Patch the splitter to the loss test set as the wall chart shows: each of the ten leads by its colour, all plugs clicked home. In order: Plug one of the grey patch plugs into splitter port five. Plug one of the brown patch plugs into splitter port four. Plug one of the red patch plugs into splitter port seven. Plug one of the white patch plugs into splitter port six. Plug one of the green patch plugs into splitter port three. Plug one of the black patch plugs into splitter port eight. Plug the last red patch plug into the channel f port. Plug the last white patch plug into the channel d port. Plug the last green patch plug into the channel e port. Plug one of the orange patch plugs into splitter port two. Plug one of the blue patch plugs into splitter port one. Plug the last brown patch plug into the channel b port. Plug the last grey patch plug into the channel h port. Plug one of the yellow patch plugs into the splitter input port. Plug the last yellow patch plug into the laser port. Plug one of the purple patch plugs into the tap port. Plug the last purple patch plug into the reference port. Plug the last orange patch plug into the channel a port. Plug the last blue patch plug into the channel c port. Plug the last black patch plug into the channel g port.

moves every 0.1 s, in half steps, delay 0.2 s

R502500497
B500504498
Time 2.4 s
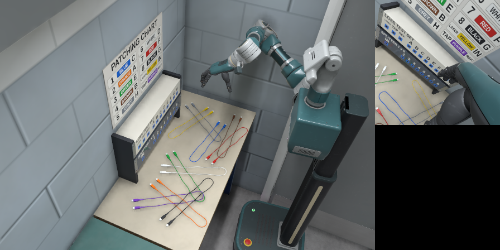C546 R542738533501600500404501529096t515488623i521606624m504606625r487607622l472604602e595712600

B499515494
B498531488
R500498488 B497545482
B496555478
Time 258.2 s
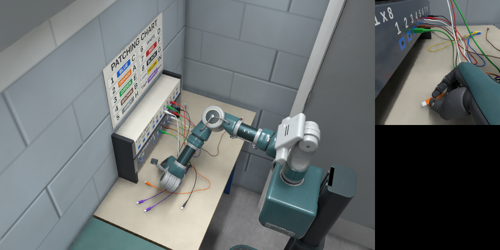C546 R484836503452575545557488581000t516539623i516555625m506544572r490541564l479539558e541757504

Rr500501498
Rl500501499
hold
hold
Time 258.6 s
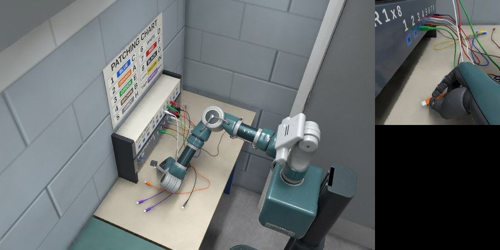C546 R482836501451576542553488584000t516540624i516555625m506544569r490541561l479540556e540756504

hold
hold
hold
hold
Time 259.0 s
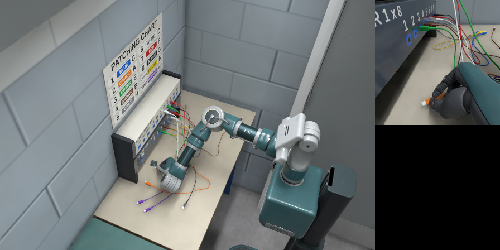C546 R482836501451576542553488584000t516540624i516555625m506544569r490541561l479540555e540756504

hold
hold
hold
hold
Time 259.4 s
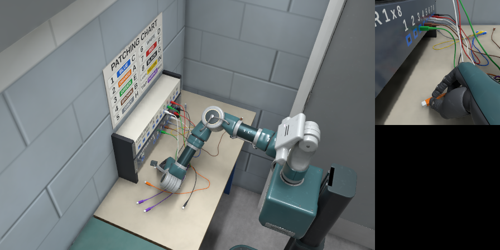C546 R482836501451576542553488584000t516540624i516555625m506544569r490541561l479540555e540756504

hold
hold
hold
hold
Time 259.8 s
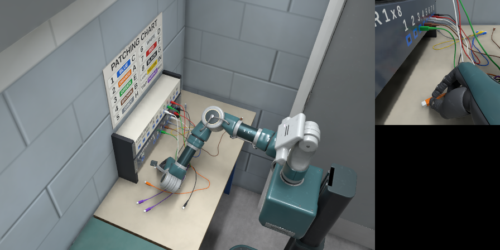C546 R482836501451576542553488584000t516540624i516555625m506544569r490541561l479540555e540756504

hold
hold
hold
hold
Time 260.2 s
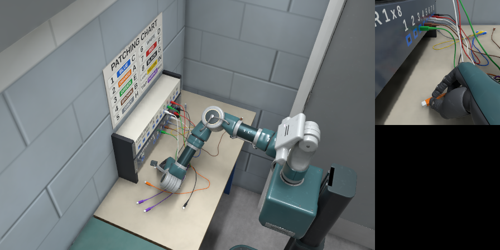C546 R482836501451576542553488584000t516540624i516555625m506544569r490541561l479540555e540756504

hold
hold
hold
hold
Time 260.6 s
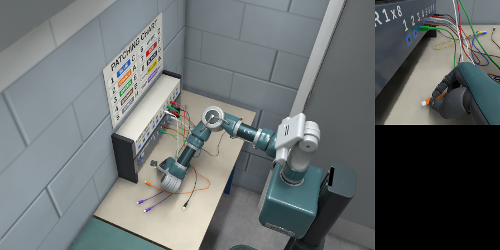C546 R482836501451576542553488584000t516540624i516555625m506544569r490541561l479540555e540756504

hold
hold
hold
hold
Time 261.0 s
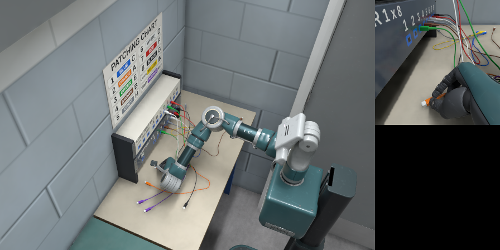C546 R482836501451576542553488584000t516540624i516555625m506544569r490541561l479540555e540756504

hold
hold
hold
hold
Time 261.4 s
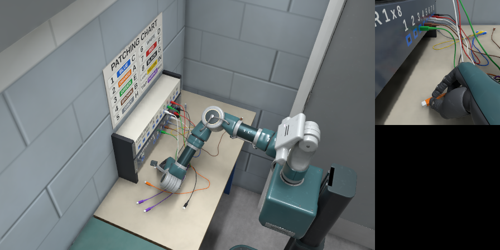C546 R482836501451576542553488584000t516540624i516555625m506544569r490541561l479540555e540756504

hold
hold
hold
hold
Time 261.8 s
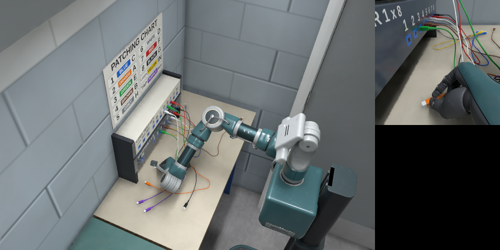C546 R482836501451576542553488584000t516540624i516555625m506544569r490541561l479540555e540756504

hold
hold
hold
hold
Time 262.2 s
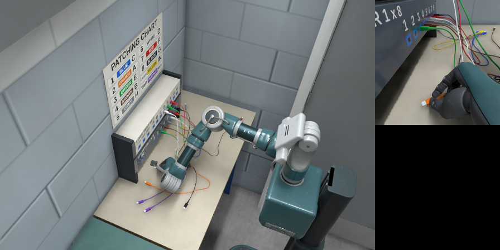C546 R482836501451576542553488584000t516540624i516555625m506544569r490541561l479540555e540756504

hold
hold
hold
hold
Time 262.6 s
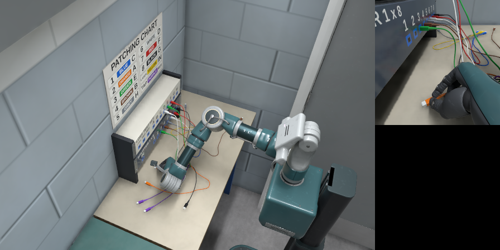C546 R482836501451576542553488584000t516540624i516555625m506544569r490541561l479540555e540756504

hold
hold
hold
hold
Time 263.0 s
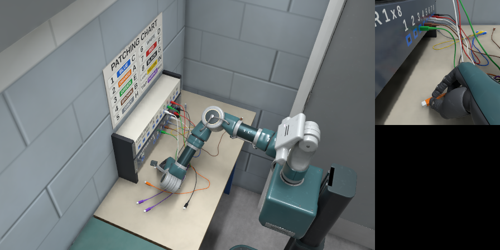C546 R482836501451576542553488584000t516540624i516555625m506544569r490541561l479540555e540756504

hold
hold
hold
hold
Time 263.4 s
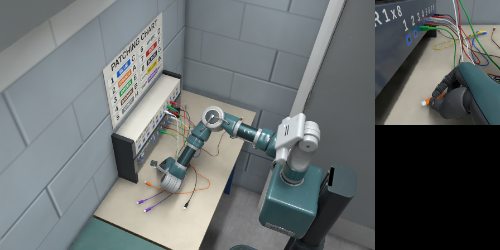C546 R482836501451576542553488584000t516540624i516555625m506544569r490541561l479540555e540756504

R501486498498496499500
R501472498494492499500t499500500i500498500
R503466499487484499500t500497500i500503500m500500502r500500502l500500502
R504472500482478499500t499495501i499506501m500499504r500498504
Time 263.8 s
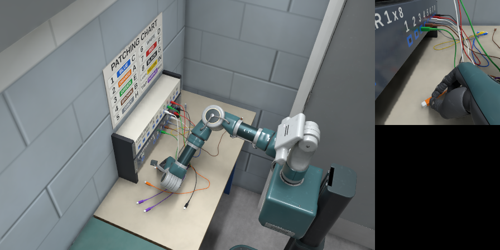C546 R482833501450577539550489586000t516540624i516554625m506544569r490541561l479540555e541754505

R502478501485478498500t500495501
R501484498488482497500m500500502r500499503l500500502
Rm500501502
R499496497
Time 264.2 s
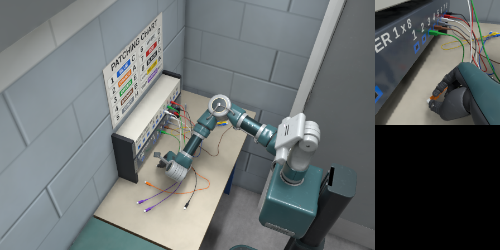C546 R482829501447582522537499593001t515535625i516559626m506543573r490539565l478540558e548747513

R499498497500500500500l500499501
hold
hold
hold
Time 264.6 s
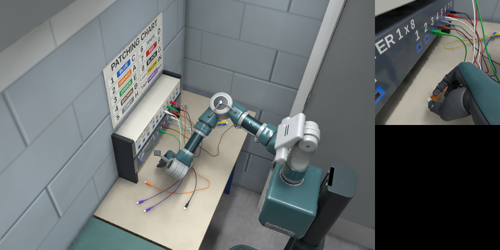C546 R482829500447582521536500593002t515535625i516559626m506544574r490540566l478539559e548747514

Rt500496501i500505501l501500500
Rt499484502i498519502
Rt500468502i499534501
Rt500461498i499538497
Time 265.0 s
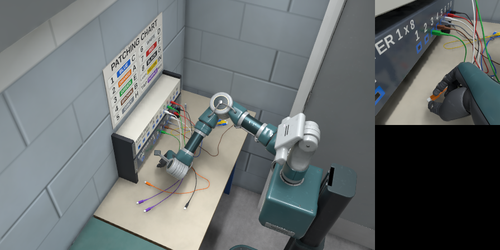C546 R482829500447582521536500593011t515530626i515566627m506544574r490540566l479539559e548747514

Rt501469496i501527496
hold
Rt500493498i501506498
hold
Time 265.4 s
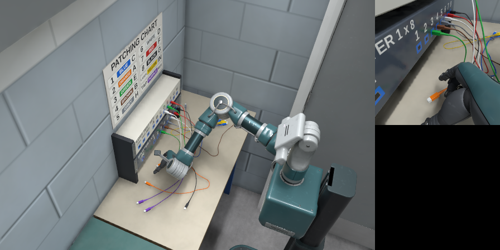C546 R482829500447582521536500593069t515490624i515604624m506544574r490540566l479539559e548747514

hold
R501500498500498500500t500505501i500496501
Rt500511501i500487502
R503500499500496500500t500514501i500483498
R503500499501494498500t500512497i500486494
